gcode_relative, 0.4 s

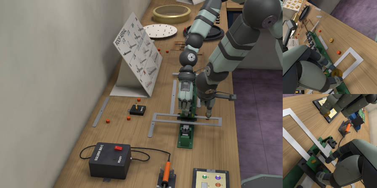R 456 139 879, 3 0 -100, 3 100 0, 13, tips 12 22 104, 12 57 105, 6 37 58, -8 34 53. L 376 202 922, 0 0 -100, 0 100 0, 7, tips 13 -25 105, 13 -52 105, 6 -37 52, -9 -37 47. Base. Camera 396 1286 1638, 17 -84 -51, -98 -17 -5

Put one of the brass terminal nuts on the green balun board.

T1 G91 G1 X0.2 Y-30.3 Z48.3 A-0.3 B0.4 C-0.1 S13.5
T1 M100 (middle) 0.8 0.4 1.3
T1 M100 (ring) 0.0 0.3 1.0
T2 G91 G1 X0.0 Y0.0 Z0.0 A0.0 B0.0 C0.0 S0.0
T2 M100 (thumb) 1.1 -0.9 -0.8
T2 M100 (index) -0.2 -1.3 0.3
